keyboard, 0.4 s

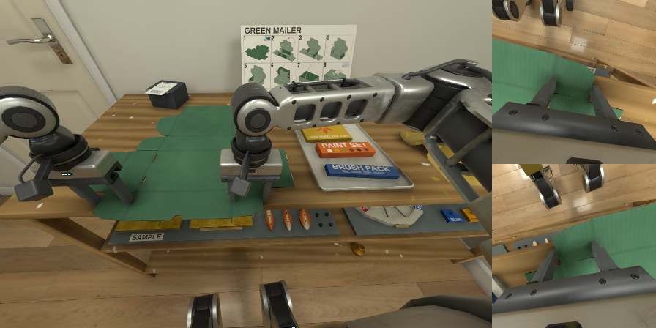R 7 326 212, -2 100 -5, -100 -2 -3, 63. L -309 325 203, 3 100 -6, -100 3 -3, 64. Base. Head -8 46. Camera 1143, 0 72 69, 100 0 0

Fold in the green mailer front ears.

R> a4 r22 j5 x4 L> d3 r22 l5 x4
